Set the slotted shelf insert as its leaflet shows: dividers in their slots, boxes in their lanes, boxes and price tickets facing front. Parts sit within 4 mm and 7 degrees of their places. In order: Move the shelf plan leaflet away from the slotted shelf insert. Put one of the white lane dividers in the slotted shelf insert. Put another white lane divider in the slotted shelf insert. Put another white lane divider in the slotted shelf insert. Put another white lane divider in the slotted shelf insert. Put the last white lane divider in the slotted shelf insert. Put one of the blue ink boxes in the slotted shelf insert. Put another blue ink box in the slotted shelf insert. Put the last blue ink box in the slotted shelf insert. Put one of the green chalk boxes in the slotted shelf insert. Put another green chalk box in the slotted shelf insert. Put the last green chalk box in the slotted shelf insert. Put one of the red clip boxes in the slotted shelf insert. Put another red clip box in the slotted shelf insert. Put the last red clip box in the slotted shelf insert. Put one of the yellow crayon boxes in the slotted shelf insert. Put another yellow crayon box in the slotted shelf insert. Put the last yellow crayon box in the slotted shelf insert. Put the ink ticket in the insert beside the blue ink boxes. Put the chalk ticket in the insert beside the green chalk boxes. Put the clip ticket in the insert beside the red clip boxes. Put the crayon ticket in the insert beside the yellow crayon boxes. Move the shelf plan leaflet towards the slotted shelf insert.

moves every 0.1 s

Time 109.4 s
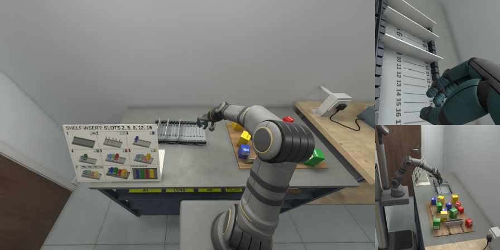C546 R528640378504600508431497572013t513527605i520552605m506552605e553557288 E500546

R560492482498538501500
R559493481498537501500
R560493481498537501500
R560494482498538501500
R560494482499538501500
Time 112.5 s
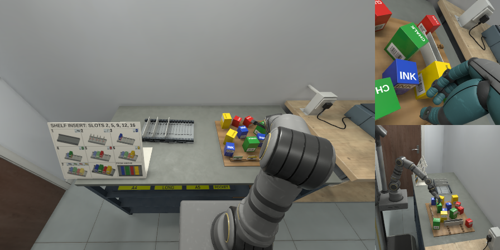C546 R607636353500600500584500554013t513527605i520552605m506552605e546552279 E500546

B490449500
B492458500
B495471500
R498499501 B498486500
hold
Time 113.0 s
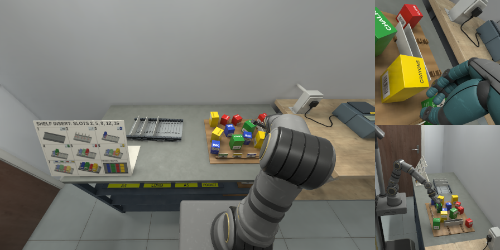C546 R607636353499600500584501554013t513527605i520552605m506552605e548552278 E500546

hold
hold
hold
hold
hold
hold
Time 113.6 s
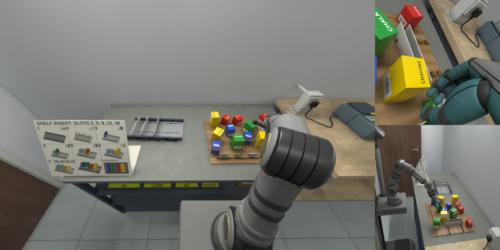C546 R607636353500600500584500554013t513527605i520552605m506552605e549552278 E500546

B508501501
B520504503
B528505504
B525505503
hold
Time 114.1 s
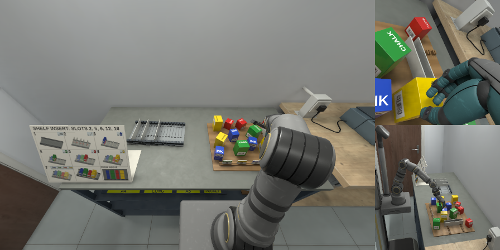C546 R607636352500600499584501554013t513527605i520552605m506552605e550552276 E500546

hold
hold
hold
hold
hold
